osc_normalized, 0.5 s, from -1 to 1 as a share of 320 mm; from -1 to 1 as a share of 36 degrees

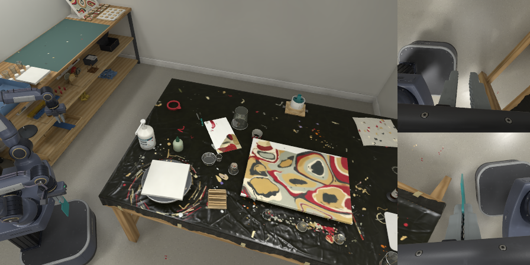R 330 -273 267, 0 0 -100, -100 3 0, 2. L 289 361 223, 0 0 -100, 100 -3 0, 16. Base. Camera 801 -1074 1441, 19 65 -74, 96 -29 -1

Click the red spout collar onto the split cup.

[0.002, 0.001, 0.000, 0.000, 0.000, 0.000, 1.00, 0.002, 0.001, -0.001, 0.000, 0.000, 0.000, 0.71, 0.172, 0.435, -0.168]
